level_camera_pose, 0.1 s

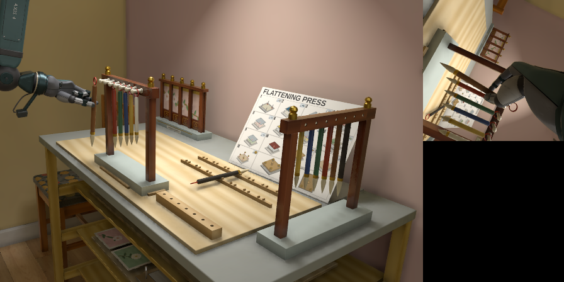R -340 229 1152, 94 35 -7, 9 -6 99, 2, tips 16 35 124, 16 58 125, 7 45 63. Base. Camera 462, 1 28 96, 100 -5 0
R415557538594535493509494599002t500500500i500500500m500500500 B500500500

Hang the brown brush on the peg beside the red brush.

R417559541596528496506497600000t501511497i501491497m500499501
